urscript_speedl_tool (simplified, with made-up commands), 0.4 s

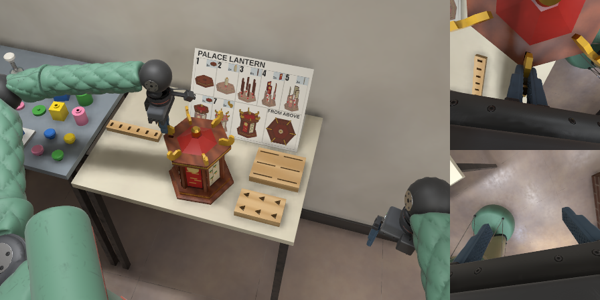R 363 896 434, 0 100 0, 87 0 -50, 110. L -201 998 903, 0 100 0, -21 0 -98, 8. Base. Camera 1236, -1 78 63, 100 2 0

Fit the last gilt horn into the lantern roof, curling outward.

right: speedl(in_tool([0.000, 0.000, 0.000, 0.00, 0.00, 0.00]), a=5)
right: rq_move(0)
left: speedl(in_tool([-0.003, 0.000, 0.000, 0.00, 0.00, 0.00]), a=5)
left: rq_move(255)
set_base([0.000, 0.000, 0.000])
